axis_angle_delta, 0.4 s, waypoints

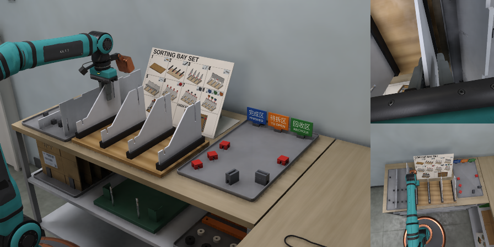R 566 -87 134, 0 0 -100, 21 98 0, 19. Base. Camera -789 -1164 827, 79 42 -44, 45 -89 -5

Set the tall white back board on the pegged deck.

position: 0.5 0.4 8.6
base: 0.0 0.0 0.0
